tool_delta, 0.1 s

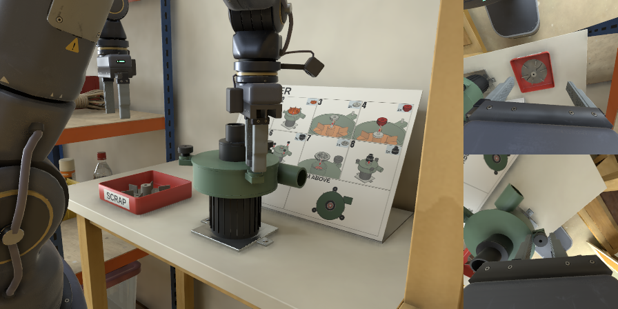R 38 141 569, 0 100 0, 18 0 -98, 36. L -259 94 840, 1 100 0, -53 0 85, 110. Base. Camera 304, 0 23 97, 100 0 0

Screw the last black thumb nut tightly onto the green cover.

R500500500500500446500 L500500500
